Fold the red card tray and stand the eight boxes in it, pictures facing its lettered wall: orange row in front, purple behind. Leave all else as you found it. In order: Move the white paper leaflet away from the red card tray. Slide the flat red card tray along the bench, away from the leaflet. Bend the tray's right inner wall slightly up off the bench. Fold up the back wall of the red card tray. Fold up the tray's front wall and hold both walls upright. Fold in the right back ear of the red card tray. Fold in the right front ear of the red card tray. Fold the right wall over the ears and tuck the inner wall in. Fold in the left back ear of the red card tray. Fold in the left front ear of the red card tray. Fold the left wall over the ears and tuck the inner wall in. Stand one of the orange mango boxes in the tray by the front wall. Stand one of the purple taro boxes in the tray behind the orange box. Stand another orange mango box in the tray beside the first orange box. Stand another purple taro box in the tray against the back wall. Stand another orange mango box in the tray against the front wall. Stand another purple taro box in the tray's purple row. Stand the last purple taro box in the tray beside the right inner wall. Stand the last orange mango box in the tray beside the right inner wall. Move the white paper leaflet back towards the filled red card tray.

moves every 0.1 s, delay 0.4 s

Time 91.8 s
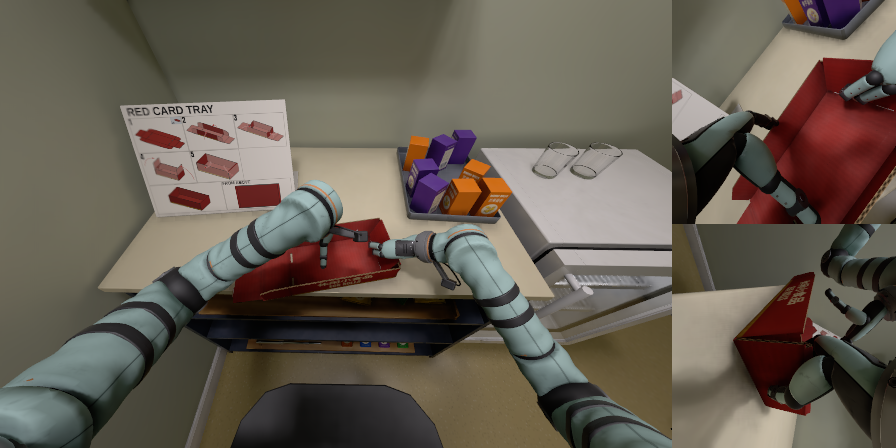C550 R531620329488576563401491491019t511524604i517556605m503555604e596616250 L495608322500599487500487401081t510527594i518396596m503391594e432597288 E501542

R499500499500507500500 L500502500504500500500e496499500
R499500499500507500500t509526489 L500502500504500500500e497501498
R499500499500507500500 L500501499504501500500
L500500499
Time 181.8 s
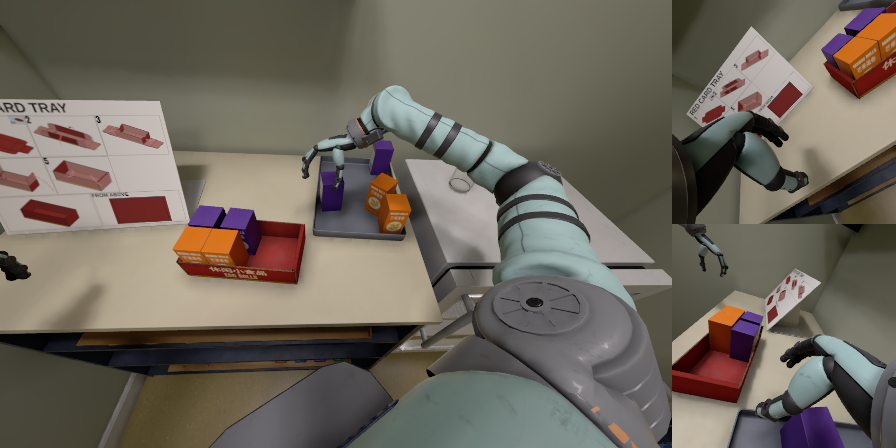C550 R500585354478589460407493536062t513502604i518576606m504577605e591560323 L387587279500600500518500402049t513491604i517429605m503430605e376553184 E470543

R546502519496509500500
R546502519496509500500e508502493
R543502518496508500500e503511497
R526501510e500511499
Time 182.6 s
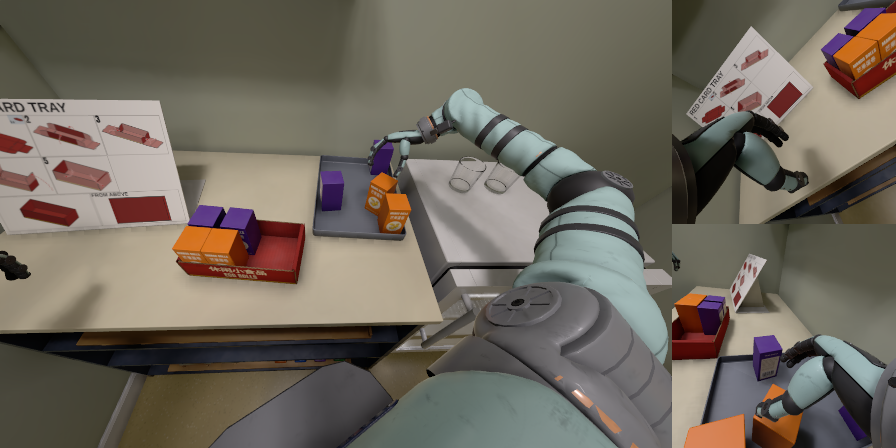C550 R539587372466583456420499560062t513502604i518576606m504577605e605557313 L387587279500600500518500402049t513491604i517429605m503430605e376553184 E470543

R500513500500501500500
R501526502500502500500
R501530501
R500526499500501500500
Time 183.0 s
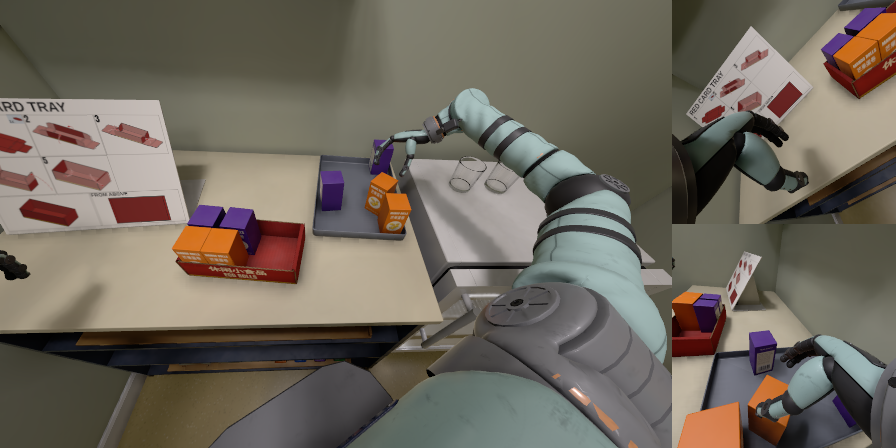C550 R541587373466583456421500561062t513502604i518576606m504577605e605558312 L387587279500600500518500402049t513491604i517429605m503430605e376553184 E470543

R500514499
R500503499
hold
hold
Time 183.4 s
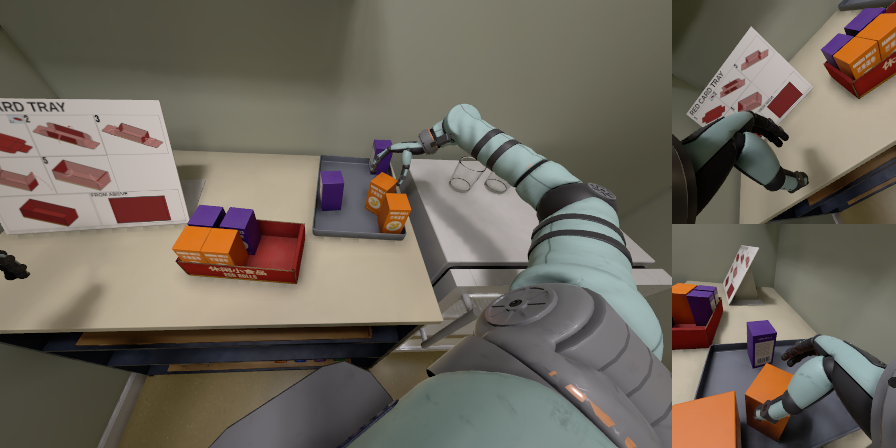C550 R541597373465583456422500562068t513499604i518580606m504579605e604563312 L387587279500600500518500402049t513491604i517429605m503430605e376553184 E470543

hold
hold
hold
R499498498
hold
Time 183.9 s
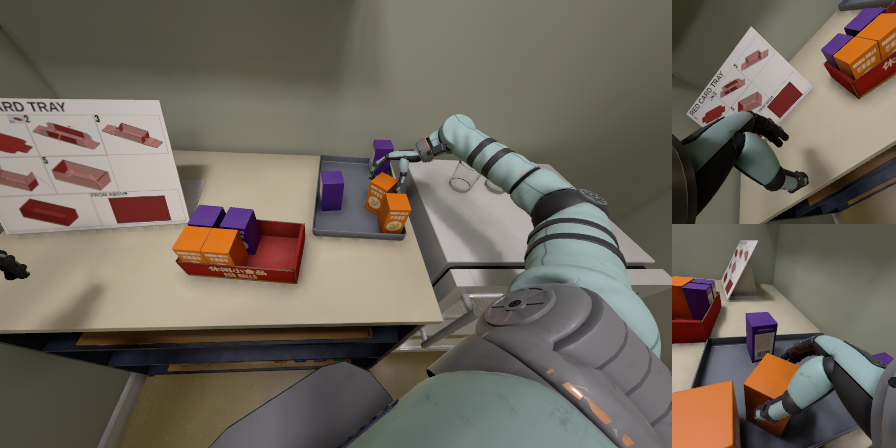C550 R541601374465583456422500563069t513498604i518580606m504580605e604565312 L387587279500600500518500402049t513491604i517429605m503430605e376553184 E470543

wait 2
Rt500505500i500497500m500495500
hold
Rt500505500i500497500m500495500
Rt500505500i500497500m500495500
Rt500505500i500497500m500495500
Rt500505500i500497500m500495500
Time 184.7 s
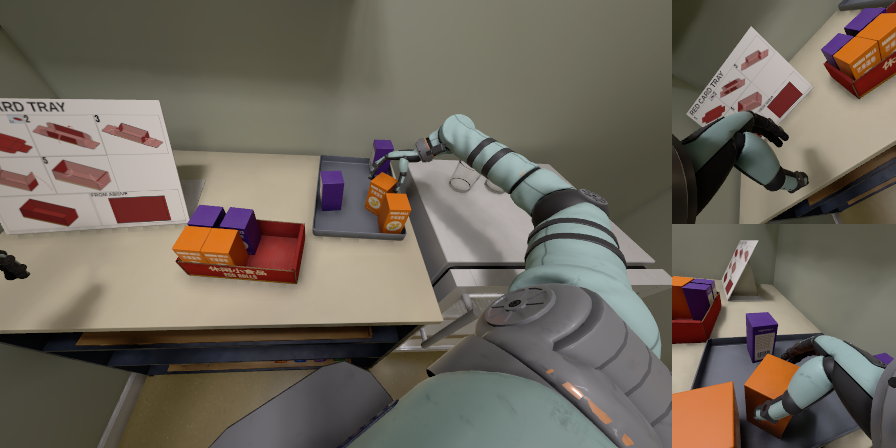C550 R541601373465583456422500563064t513501604i518578606m504577605e604565312 L387587279500600500518500402049t513491604i517429605m503430605e376553184 E470543

Rt500499500i500497500m499500500
Rt500499500i500497500
Ri500496500
hold
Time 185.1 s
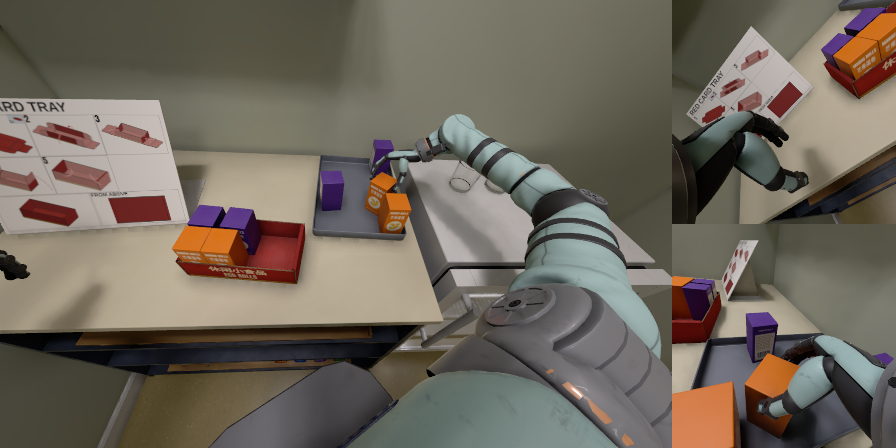C550 R541601373465583456422500563056t513505604i518575606m504572605e604565312 L387587279500600500518500402049t513491604i517429605m503430605e376553184 E470543

Rt500501500i500501500
Rt500506500i500499500m501498500
Rt500510500i500496500m501497500
hold
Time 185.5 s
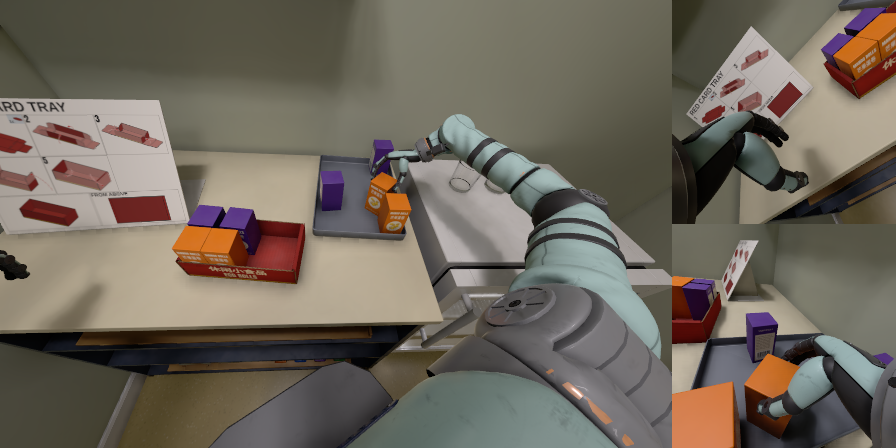C550 R541601373465583456422500563054t513505604i518572606m503572605e604565312 L387587279500600500518500402049t513491604i517429605m503430605e376553184 E470543

R500487499i500494500m500496500
R500466499
R500452499t501508500m500496499
R500448498
R496448496500499500500
R491452492501498500500
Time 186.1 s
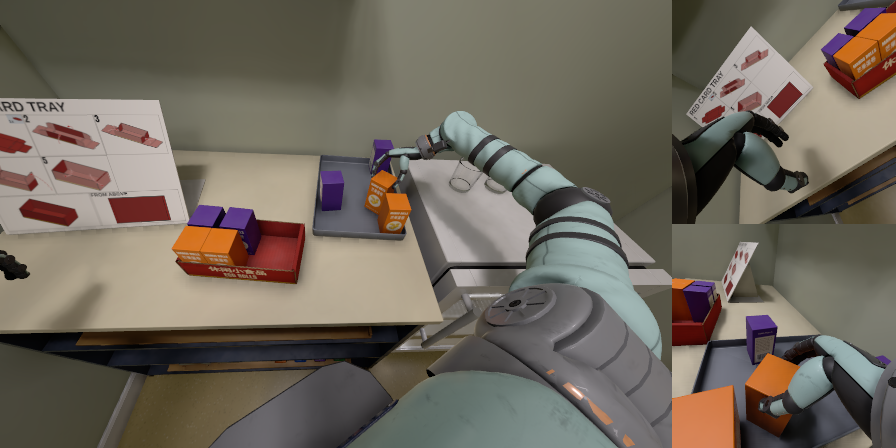C550 R541597373465583456422500563052t512507604i518571606m504571606e604564312 L387587279500600500518500402049t513491604i517429605m503430605e376553184 E470543

R481462485501496501500
R470477476500492502500
R463489471500490502500
R460496469501490502500
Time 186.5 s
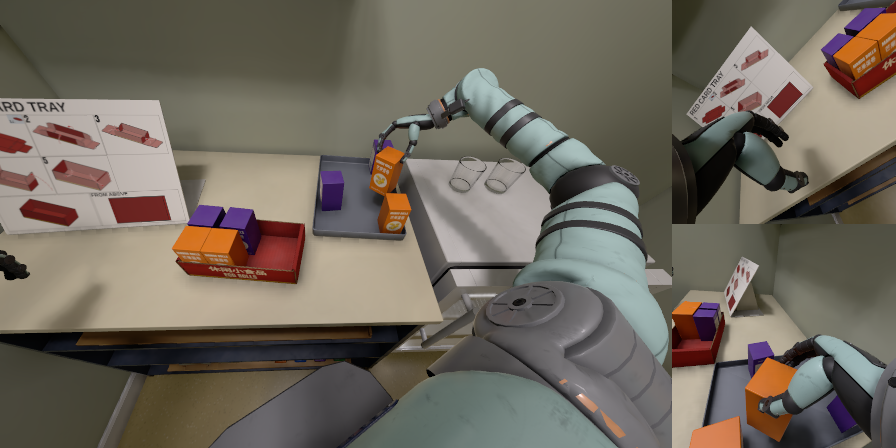C550 R540575373466583456421500562052t513506605i518571606m504571605e604554313 L387587279500600500518500402049t513491604i517429605m503430605e376553184 E470543

R459499469501490502500
R460500469501490502500
R460500469501490503500e486508511
R459500469500490503500e482509513
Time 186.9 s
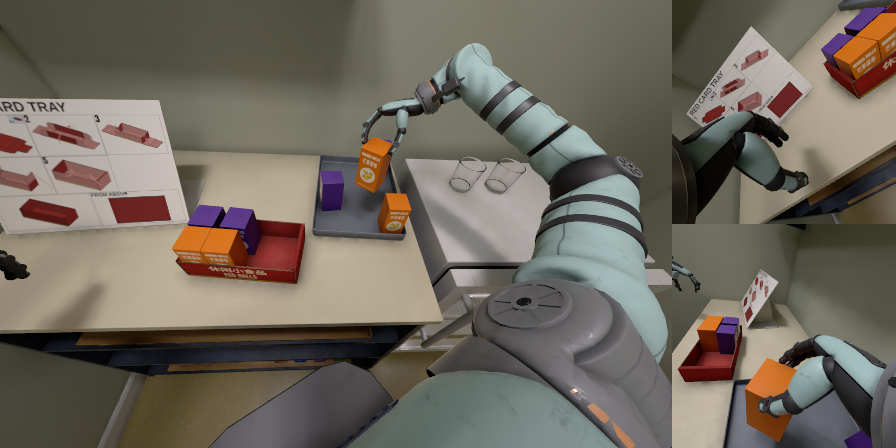C550 R527567362469583453415498552052t513506605i518571606m504571605e603551315 L387587279500600500518500402049t513491604i517429605m503430605e376553184 E470543

R459500469500490502500
R460500469501490502500
R460500469501490503500
R459499469500491503500
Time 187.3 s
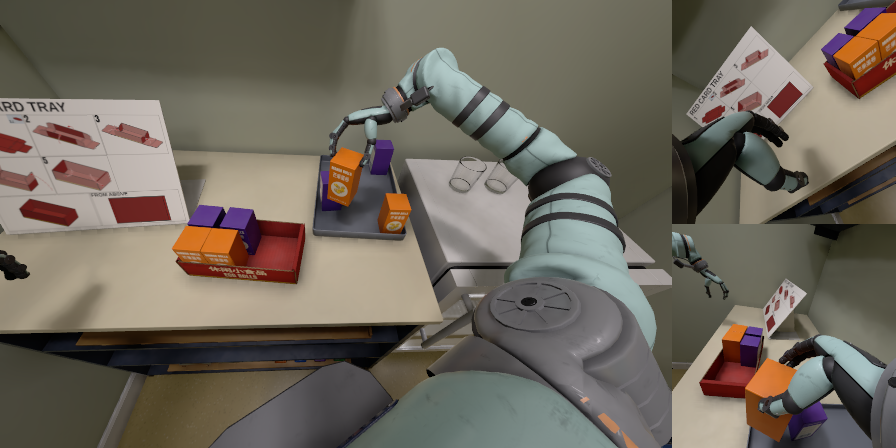C550 R509567349475583450408495539052t513506605i518571606m504571605e598554318 L387587279500600500518500402049t513491604i517429605m503430605e376553184 E470543

R460499469500491502500
R460500468500490502500
R460500469500490503500
R460499470501490503500
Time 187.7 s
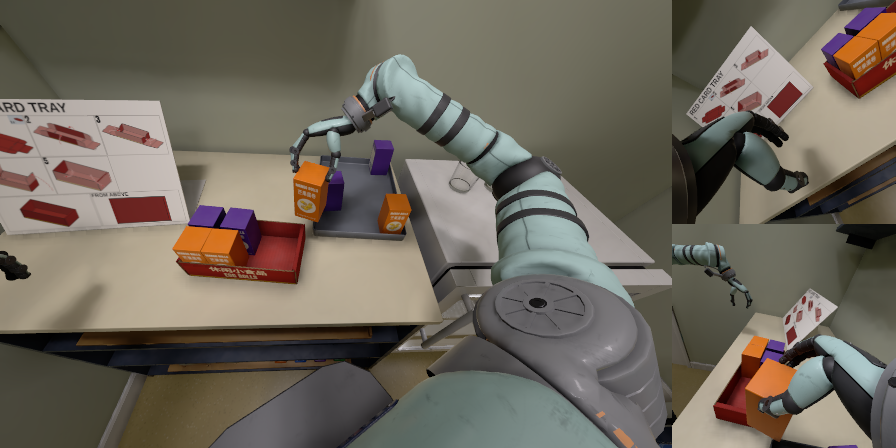C550 R492568335480583448403492524052t513506605i518571606m504571605e588559325 L387587279500600500518500402049t513491604i517429605m503430605e376553184 E470543

R470499476501493502500
R486499488500497501500
hold
hold
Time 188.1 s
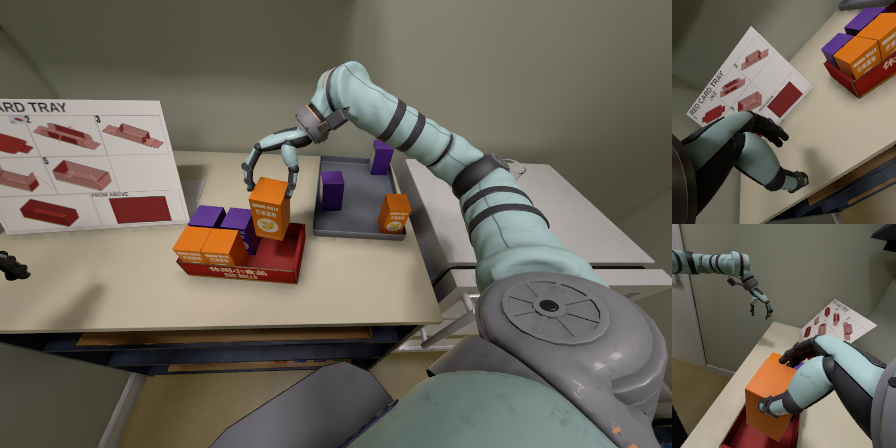C550 R474569322486582445401489509052t513506605i518571606m504571605e572563331 L387587279500600500518500402049t513491604i517429605m503430605e376553184 E470543

hold
hold
hold
R501499500
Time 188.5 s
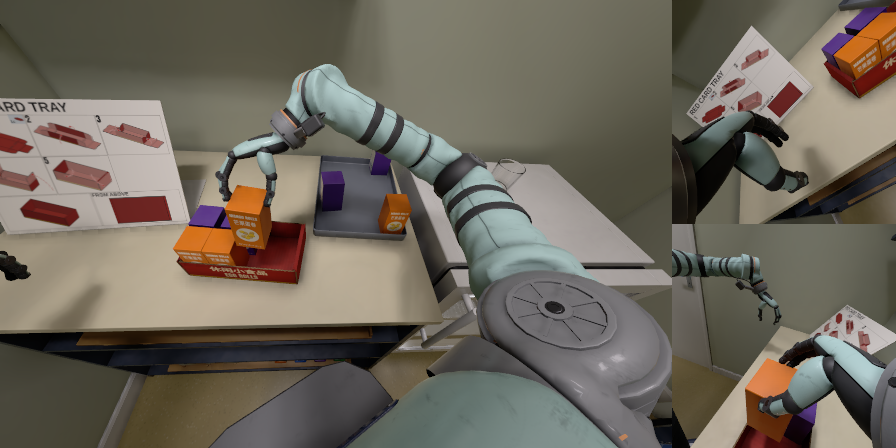C550 R468569317488583445401489504052t513506605i518571606m504571605e564564332 L387587279500600500518500402049t513491604i517429605m503430605e376553184 E470543

Rt502509500m499497500
hold
hold
R501514499
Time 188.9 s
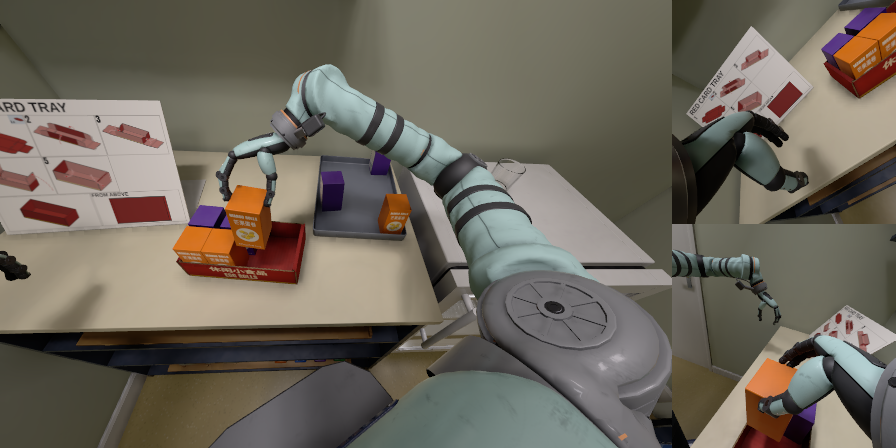C550 R468569317488582445401488504052t513506605i518571606m504571605e564564332 L387587279500600500518500402049t513491604i517429605m503430605e376553184 E470543

R500529499500499500500
R498532499
R497530499
R498530498t499508500m501497500
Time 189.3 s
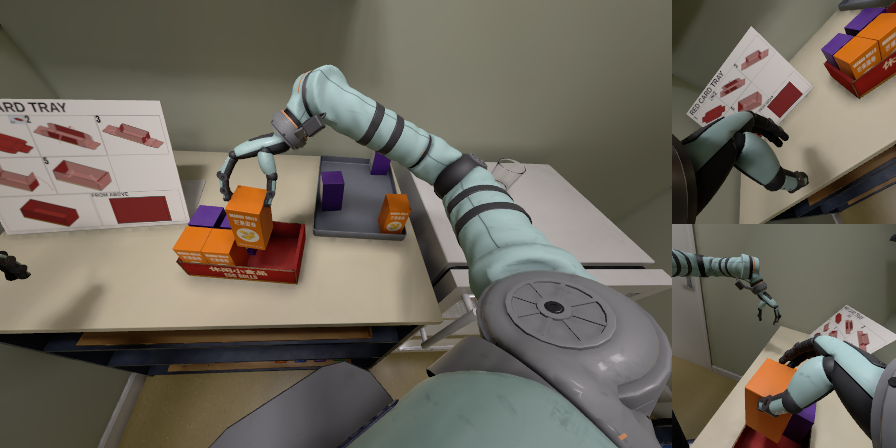C550 R468572317488582445401488504052t514507605i518571606m503571605e564566332 L387587279500600500518500402049t513491604i517429605m503430605e376553184 E470543

R499530497
R498530496
R497529494
R497522495
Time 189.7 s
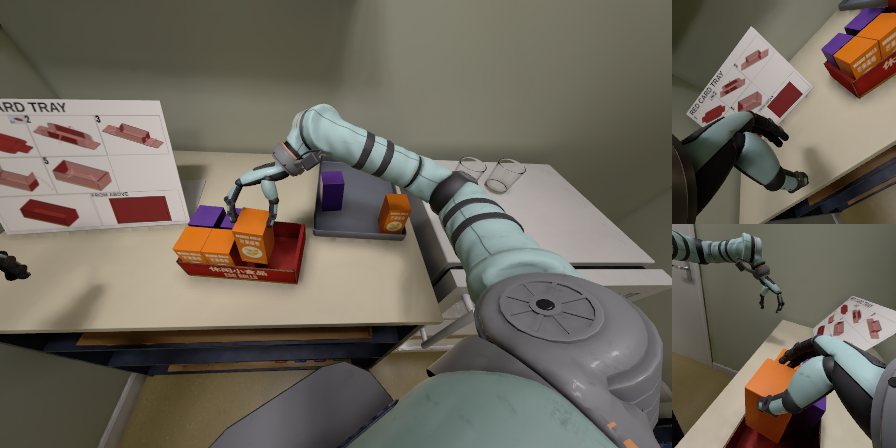C550 R467584317488582444401488503052t514507605i518571606m503571605e564572330 L387587279500600500518500402049t513491604i517429605m503430605e376553184 E470543

R499515498
R501507499
R501505499
hold
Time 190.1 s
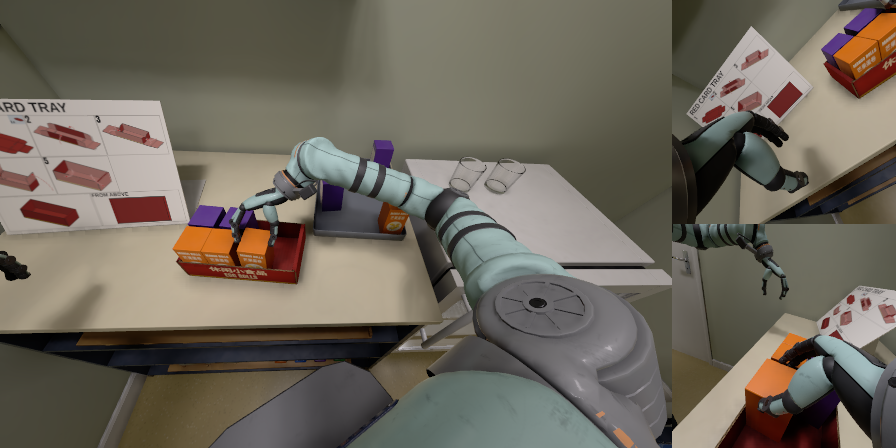C550 R465599315488582445401488503052t513506605i518571606m503571606e564582327 L387587279500600500518500402049t513491604i517429605m503430605e376553184 E470543

R501504499
R501504499500500499500
R503504499500500500500
R504505499500500502500
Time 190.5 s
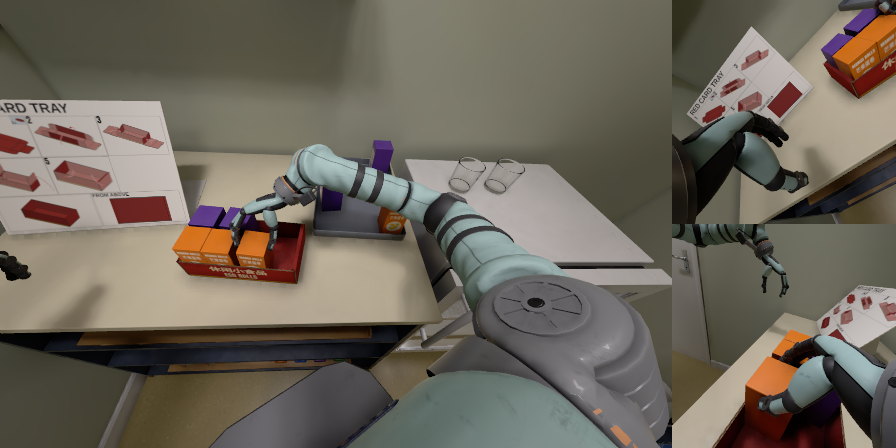C550 R465600316487582445401487504052t514507605i518571606m505571605e563583327 L387587279500600500518500402049t513491604i517429605m503430605e376554184 E470543

R505505499500500502500
R505504499500499502500
hold
R502500499500500501500
hold
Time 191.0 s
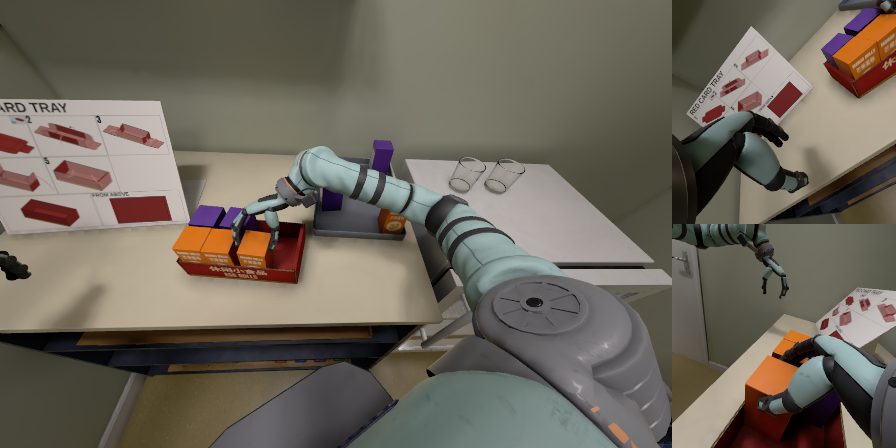C550 R466600316485582445401484504052t514507605i518571606m505571605e565584326 L387587279500600500518500402049t513491604i517429605m503430605e376553184 E470543

hold
R501498500
hold
R501499499
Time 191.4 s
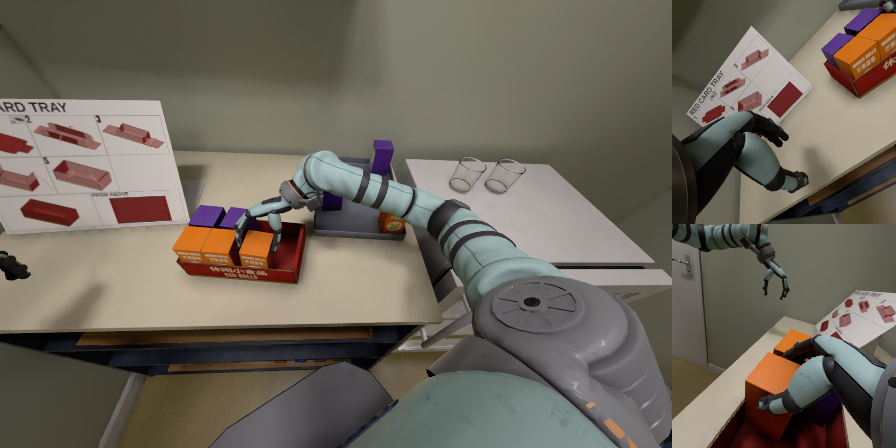C550 R466601315483582445402482504052t514507605i518571606m504571606e567586324 L387587279500600500518500402049t513491604i517429605m503430605e376553184 E470543

hold
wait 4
Rt499507499m499497499
Rt499503500i500497500m500498500
R502500499t500500501i500501500m501500500
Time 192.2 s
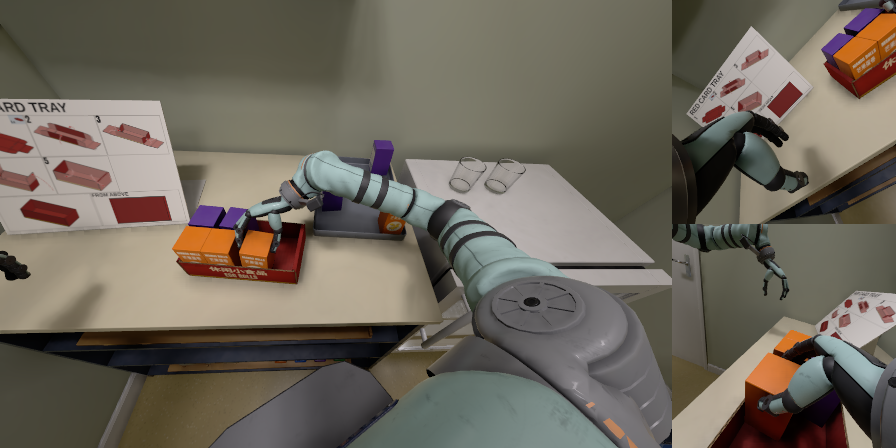C550 R466601315483582445402482504052t514507605i518571606m503571605e567586324 L387587279500600500518500402049t513491604i517429605m503430605e376553184 E470543

Rt500499500m500501500
Rt500499500i500502500m500502500
Rt500498500i500502500m500503500
Rt500497500i500503500m500503500
Rt500498500
hold
R501498499i500499500
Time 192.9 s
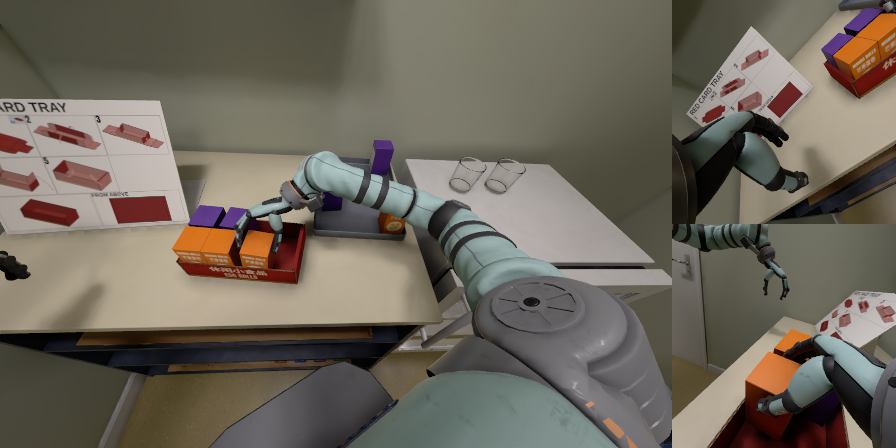C550 R467602315483582445402482504055t514505605i518573606m504573606e567586324 L387587279500600500518500402049t513491604i517429605m503430605e376553184 E470543

R501497499i500499500m500501500
R501494499
R500489499m500502500
R500482500m500501500
R499476500
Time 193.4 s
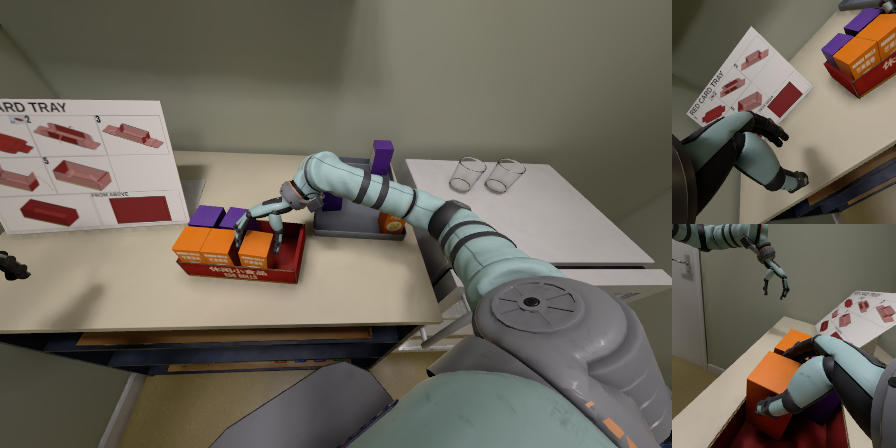C550 R467602315483582445402482504060t514503605i518576606m504575606e567586324 L387587279500600500518500402049t513491604i517429605m503430605e376553184 E470543

R504474506502505498500
R513477517504513496500i500501500m500501500
R522482526507520495500t499499500
R527488532509524493500
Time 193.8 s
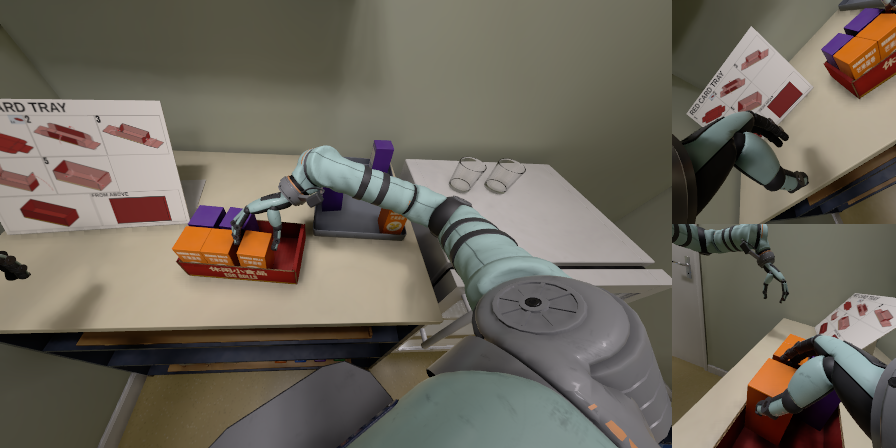C550 R467597315483582445402482504060t514503605i518575606m504576606e567583326 L387587279500600500518500402049t513491604i517429605m503430605e376553184 E470543

R528491536509526492500
R527493537509527492500
R527494537509527491500
R526496536508527490500m500499500
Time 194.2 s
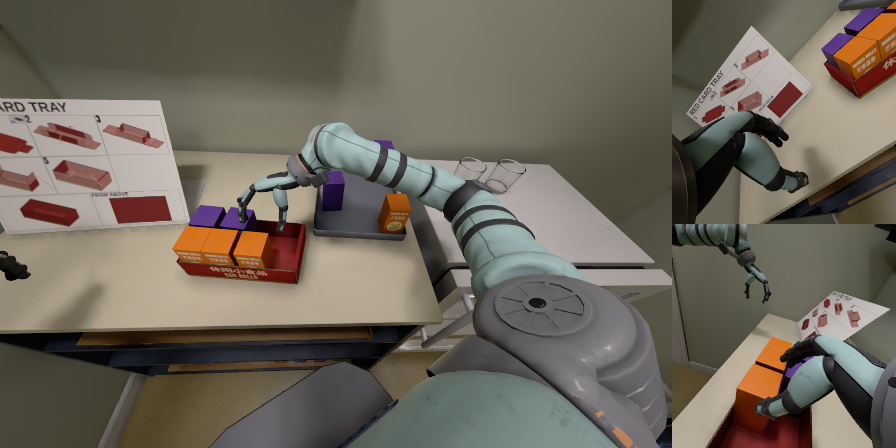C550 R473588324477587456404487525061t513502605i518576606m504577606e577570327 L387587279500600500518500402049t513491604i517429605m503430605e376553184 E470543

R526498536507528490500
R526499537506528489500
R527500538504527488500
R526502538503527488500
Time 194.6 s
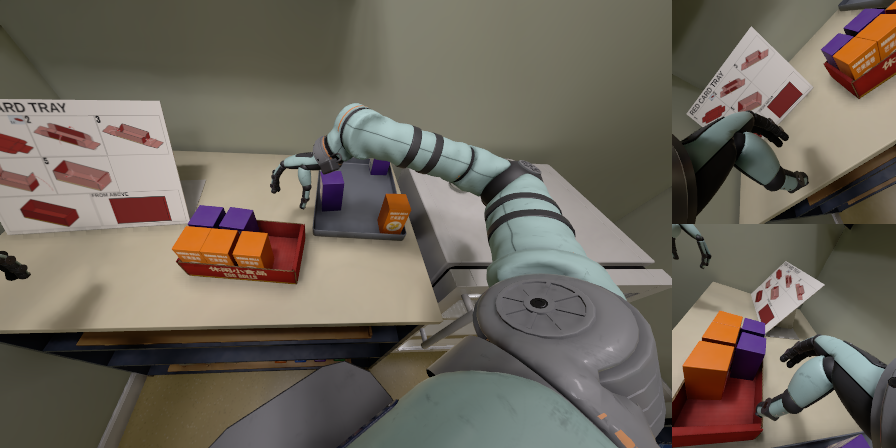C550 R484585342476595479420493560062t513502605i518576606m504577606e586558326 L387587279500600500518500402049t513491604i517429605m503430605e376553184 E470543

R525502537503527487500
R525503537503527487500
R519502527503520490500
R508500511502509495500
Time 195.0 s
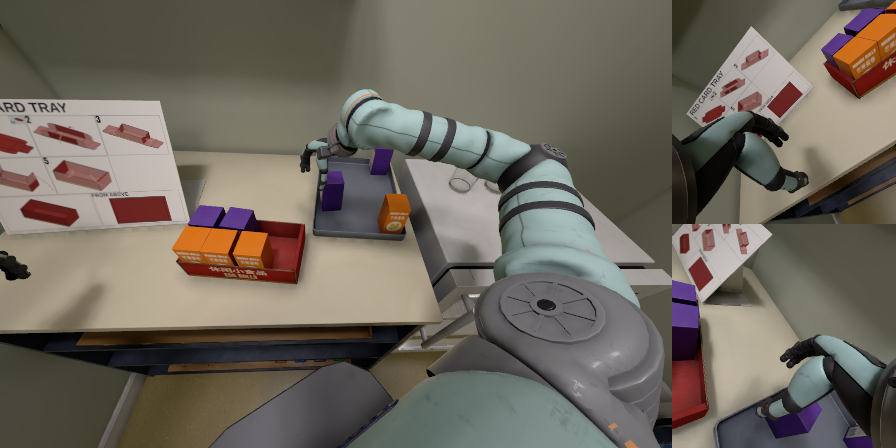C550 R495586360486599494451498587062t513502605i518576606m504576606e586552326 L387587279500600500518500402049t513491604i517429605m503430605e376553184 E470543

hold
hold
hold
hold
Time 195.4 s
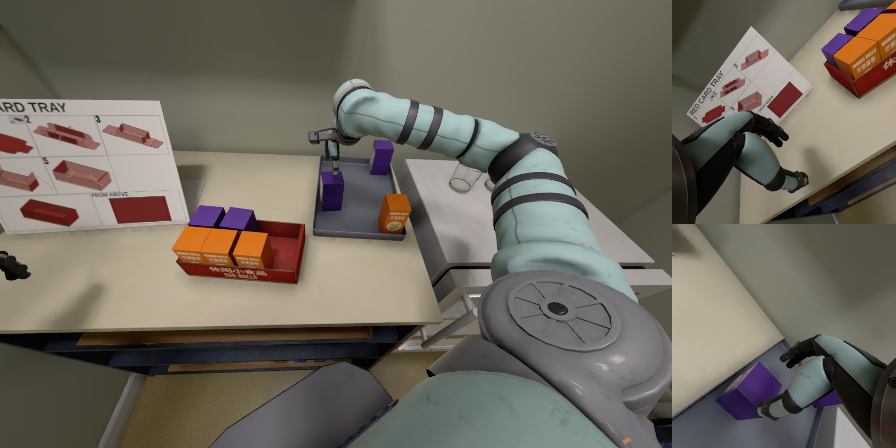C550 R505587373500600500483500598062t513502605i518576606m504576606e581550328 L387587279500600500518500402049t513491604i517429605m503430605e376553184 E470543

hold
R500500498
hold
hold
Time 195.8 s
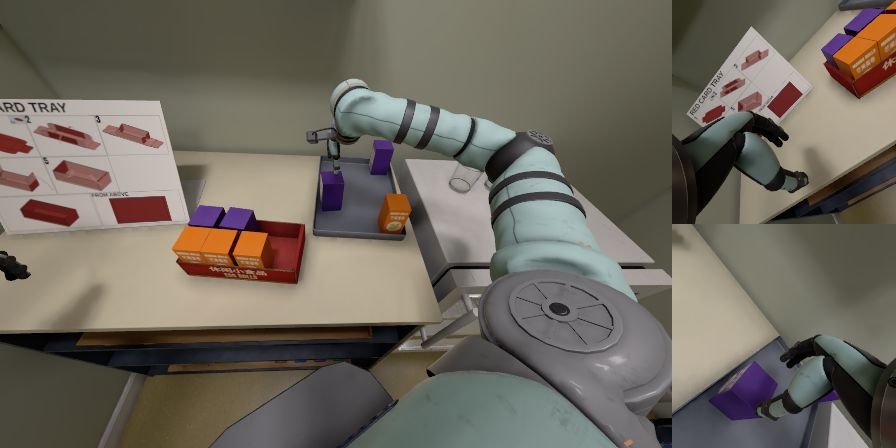C550 R505587373500600501483499599062t513502605i518576606m504576606e581550329 L387587279500600500518500402049t513491604i517429605m503430605e376553184 E470543

R501500499t500498500i499503500m500502500
R500512499t500497500i499504500m500504500
R500524499499501501500
R501527499
R501523499500500500500
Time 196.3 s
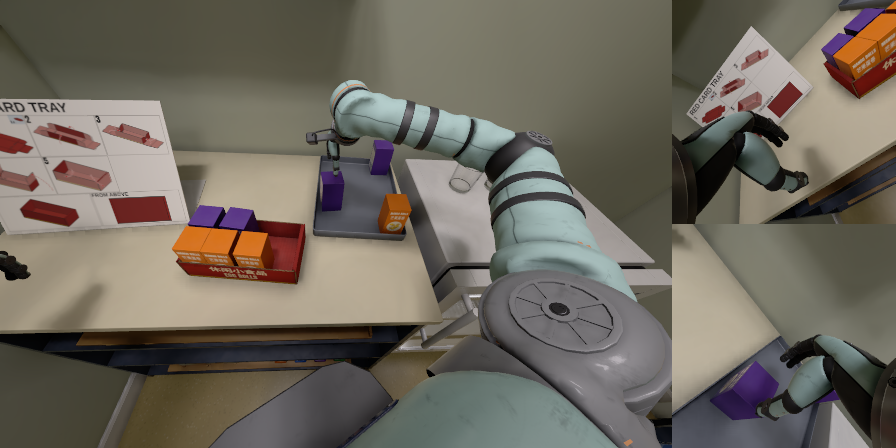C550 R504588373500600501483500599062t513502605i518576606m504576606e581551329 L387587279500600500518500402049t513491604i517429605m503430605e376553184 E470543

R501513499
R501503499
hold
hold
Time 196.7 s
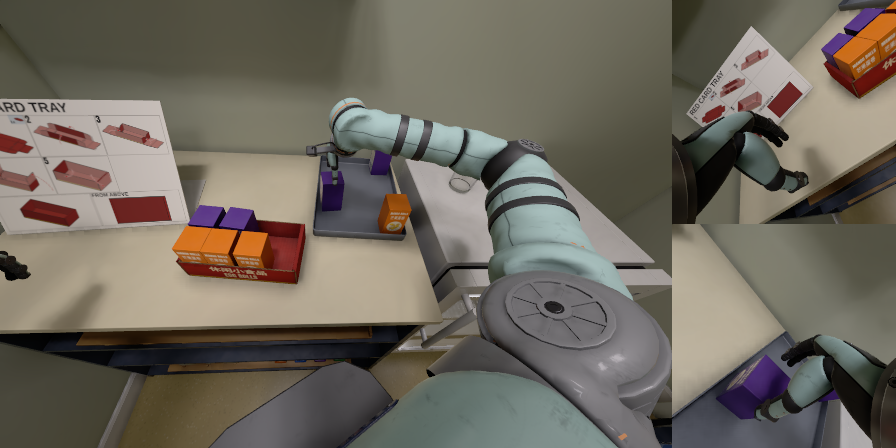C550 R504596373500600500484500599068t513499605i517580606m504580606e581555328 L387587279500600500518500402049t513491604i517429605m503430605e376553184 E470543

hold
hold
R501498499
hold
hold
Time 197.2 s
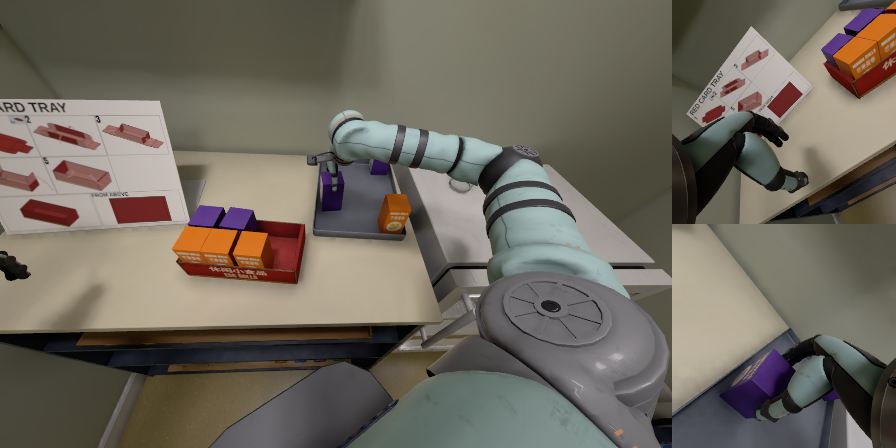C550 R504600373500600500484500599068t513499605i517580606m504580606e581557328 L387587279500600500518500402049t513491604i517429605m503430605e376553184 E470543

hold
Rt500503500i500497500m500496500
hold
Rm500496500
Rt500503500i500497500m500495500
Rm500495500
Rt500503500i500497500m500495500
Ri500497500m500495500
Rt500503500m500495500
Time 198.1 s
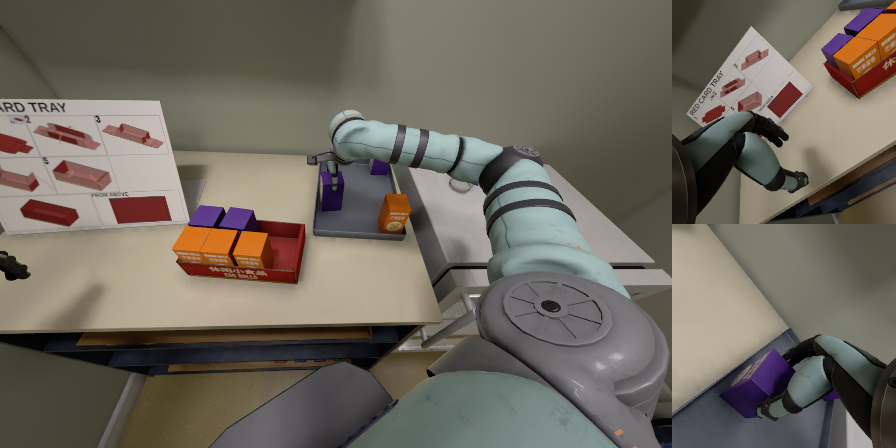C550 R505600373500600500484500599062t513502605i517577606m504576606e581557328 L387587279500600500518500402049t513491604i517429605m503430605e376553184 E470543

Rt500498500i501497500m500500499
Ri501497500
Ri500497500
Rt500498499i500496499
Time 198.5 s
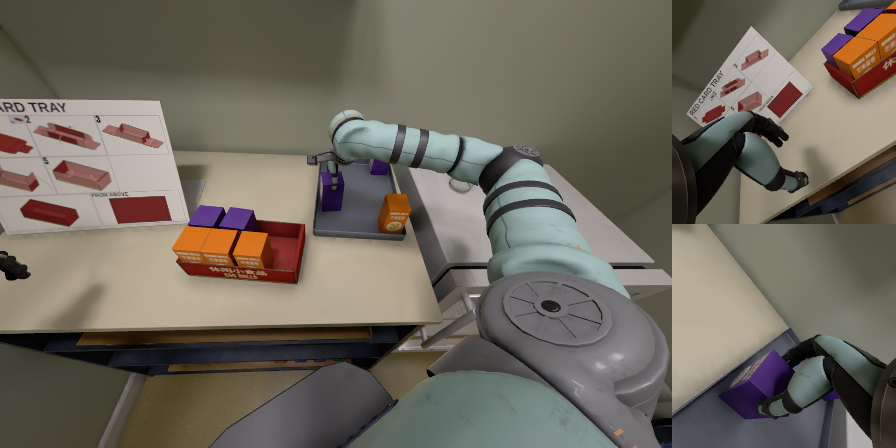C550 R504600373500600500484500599056t513504605i517573606m504571606e581557328 L387587279500600500518500402049t513491604i517429605m503430605e376553184 E470543

hold
Rt500501500i500499500m500499500
Rt500507501i500499500m500498500
Rt500509501i500497500m500497500
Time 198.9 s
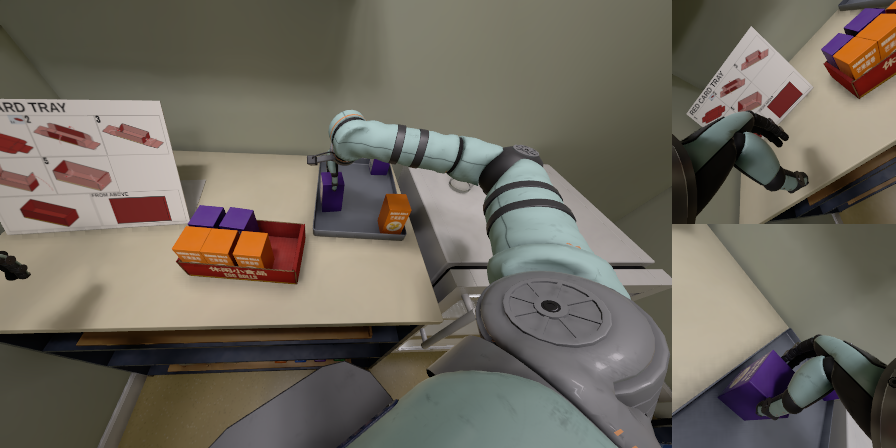C550 R504600373500600500484500599056t513503605i518570606m504571605e581557328 L387587279500600500518500402049t513491604i517429605m503430605e376553184 E470543

R501486500t500509500i500495500m500496500
R501464500t500507500i500494500
R501449499i500493500
R501444499
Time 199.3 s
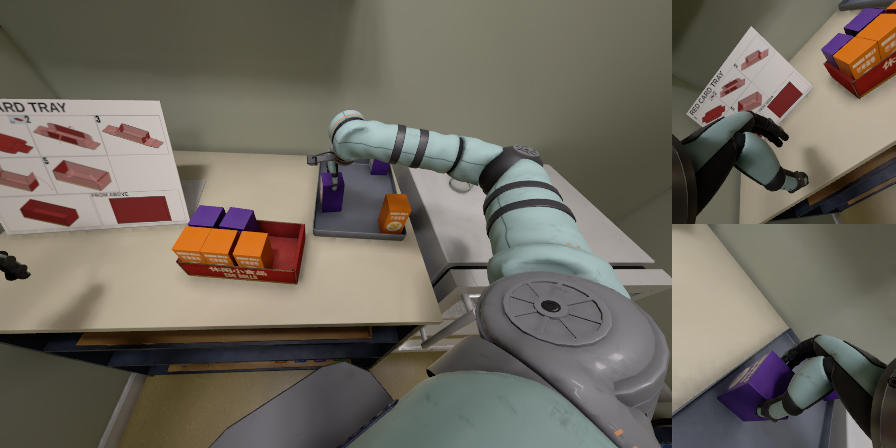C550 R504600373500600500483500599054t513503605i518569605m504570605e581557328 L387587279500600500518500402049t513491604i517429605m503430605e376553184 E470543

R496446495500496500500t500507500i499494499
R490451488501489500500
R483463481502481501500
R477481473502474502500
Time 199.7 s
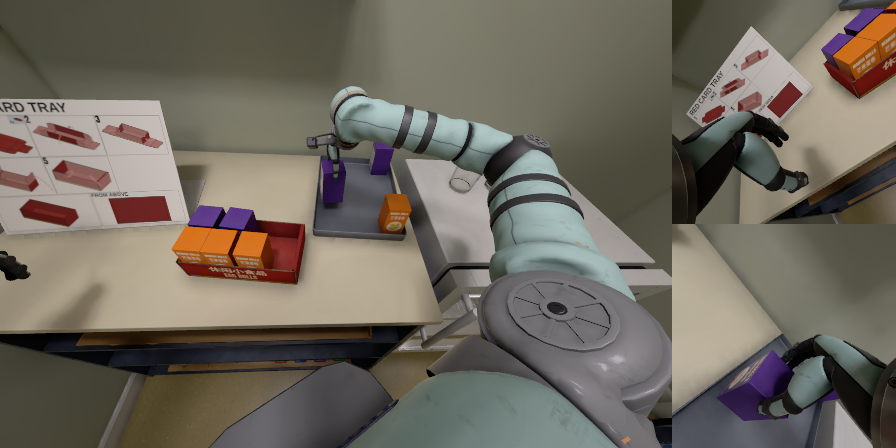C550 R505587373500600500483500599052t513504605i518568606m504569605e581551328 L387587279500600500518500402049t513491604i517429605m503430605e376553184 E470543

R473494469502469502500e495514503
R472499468502468502500e493517504
R471500467502468502500
R471500468501468502500
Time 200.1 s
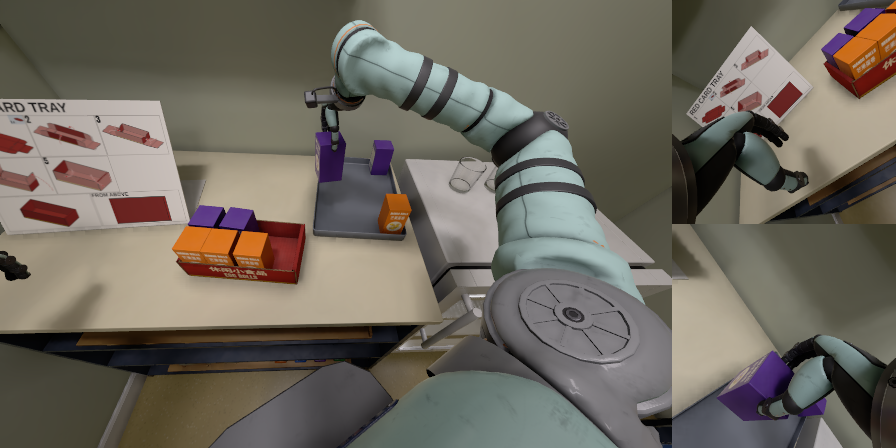C550 R499566367499600502463498593052t513504605i517568605m503568605e579543329 L387587279500600500518500402049t513491604i517429605m503430605e376553184 E470543

R471500468501468503500
R472500467501468503500
R472500467500468503500
R471500468500468503500
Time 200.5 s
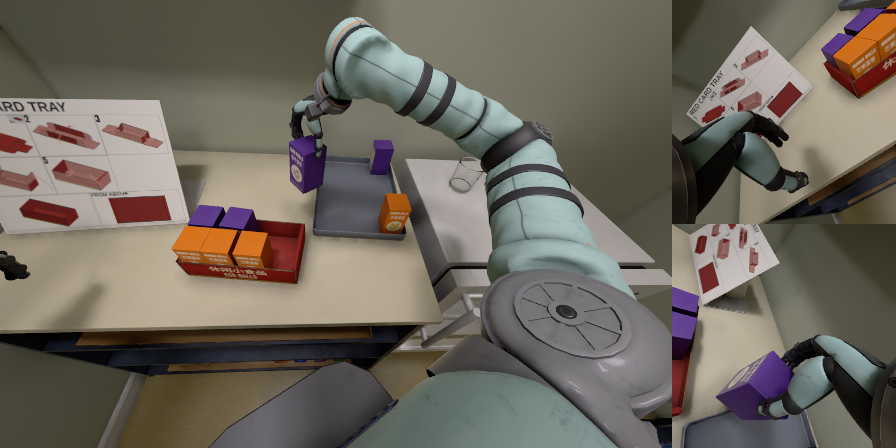C550 R488566355496600504428494569052t513503605i517568605m503568605e577548330 L387587279500600500518500402049t513491604i517429605m503430605e376553184 E470543

R478500475500475503500
R490499488500488502500
hold
hold
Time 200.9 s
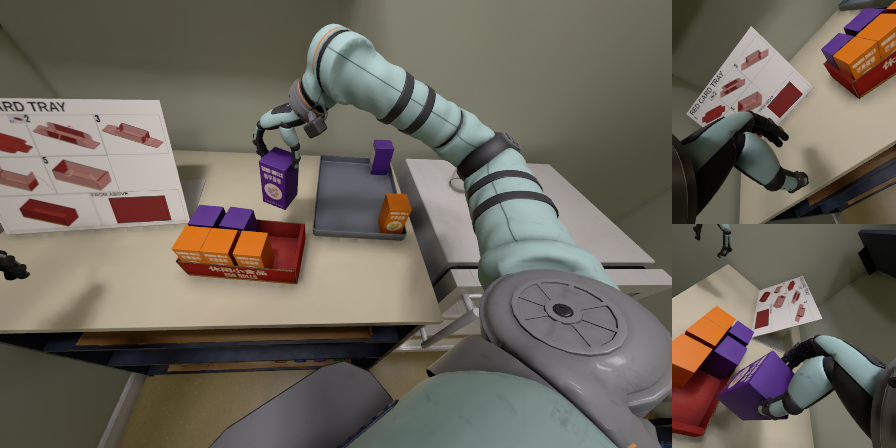C550 R475566341491600502404491527052t513503605i517568605m503568605e569554332 L387587279500600500518500402049t513491604i517429605m503430605e376553184 E470543

hold
hold
hold
R501499500
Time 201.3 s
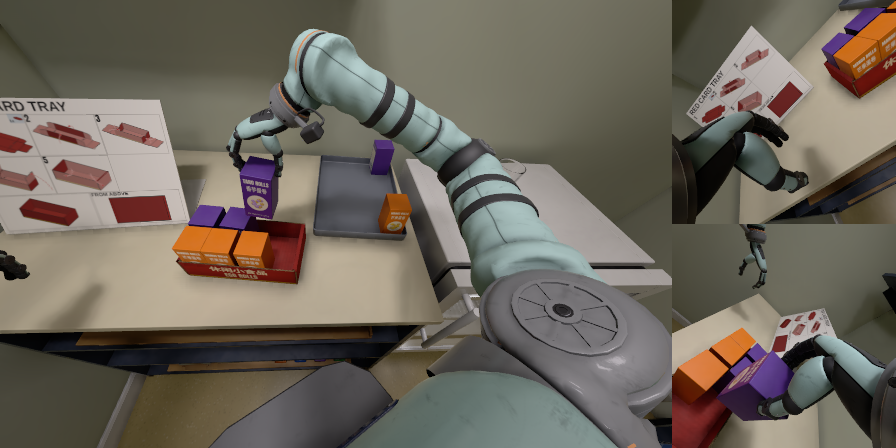C550 R469566334488599500401488504052t513503605i517568605m503568605e564557333 L387587279500600500518500402049t513491604i517429605m503430605e376553184 E470543

hold
R502499499
hold
hold
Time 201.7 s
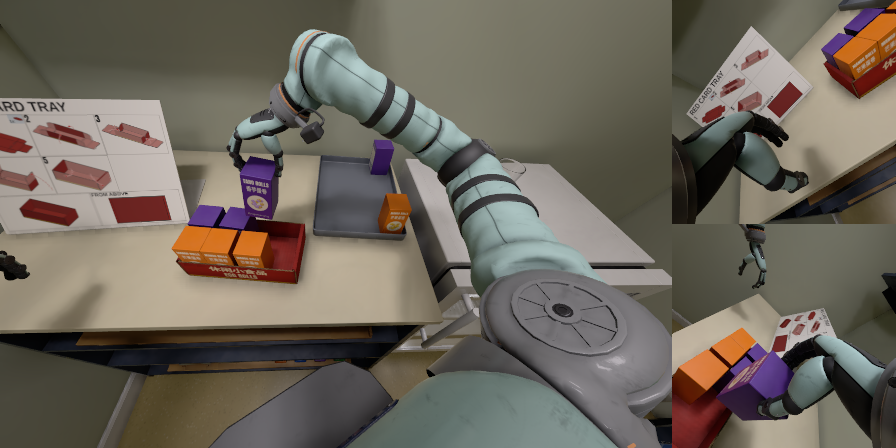C550 R469567334488599500401488504052t513503605i517568605m503568605e564557333 L387587279500600500518500402049t513491604i517429605m503430605e376553184 E470543

R508510499
R513523498500500501500e514521494
R508526494
R499525489
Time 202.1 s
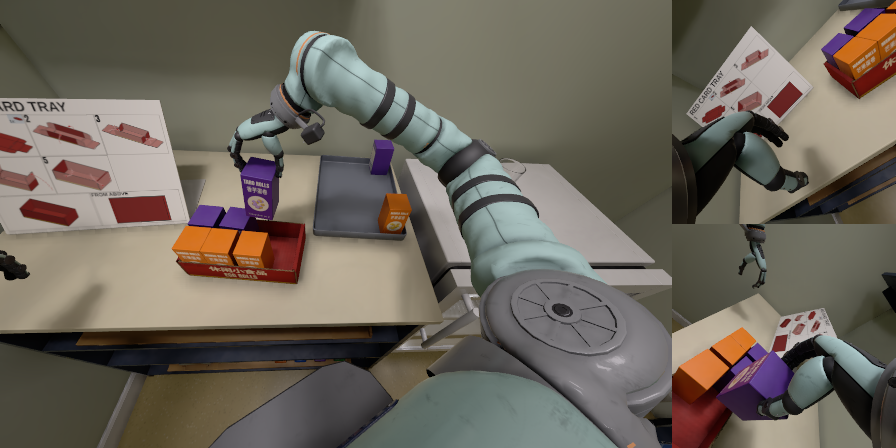C550 R469567334488599500401488505052t513503605i517568605m503568605e564557333 L387587279500600500518500402049t513491604i517429605m503430605e376553184 E470543

R496526491
R497527495
R499529498
R500529499
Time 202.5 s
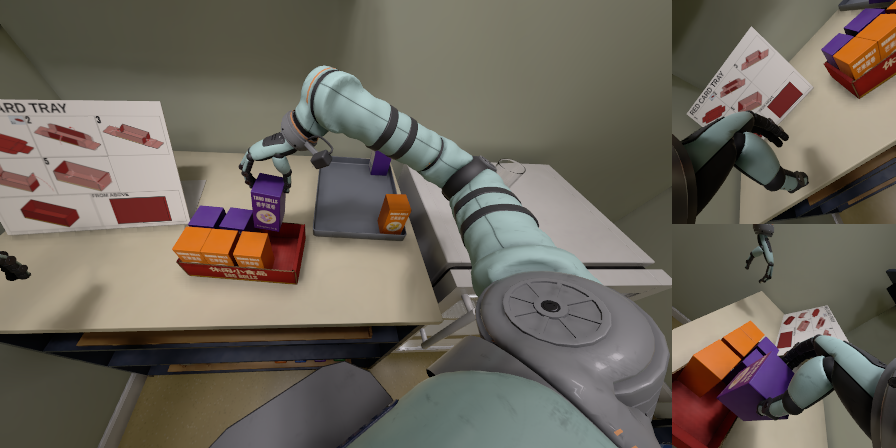C550 R472577333487599500401487505052t513503605i517568605m503568605e568564331 L387587279500600500518500402049t513491604i517429605m503430605e376553184 E470543

R499526499
R498522500
R494513500
R491505499
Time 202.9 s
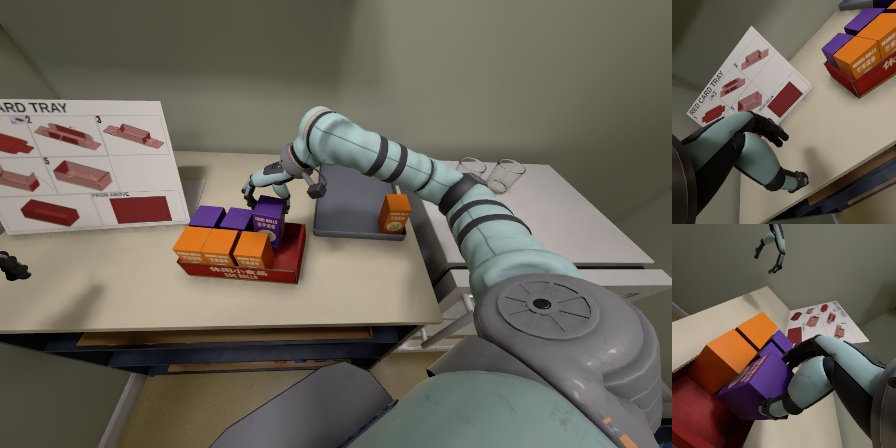C550 R470590331487599500401487505052t513503605i517568605m503568605e568572329 L387587279500600500518500402049t513491604i517429605m503430605e376553184 E470543

R492501499
R495500500
R498500500
hold
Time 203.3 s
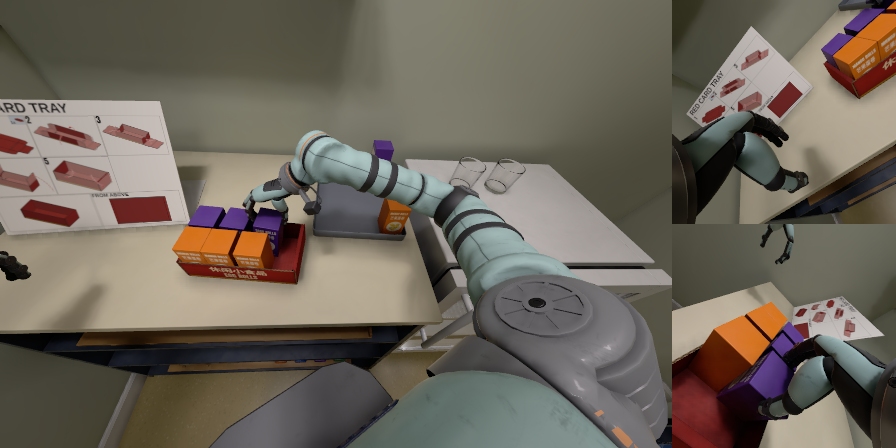C550 R468599331487599500401487505052t513503605i517568605m503568605e567579327 L387587279500600500518500402049t513491604i517429605m503430605e376553184 E470543

Rt501508500i501496500
hold
hold
R499498500
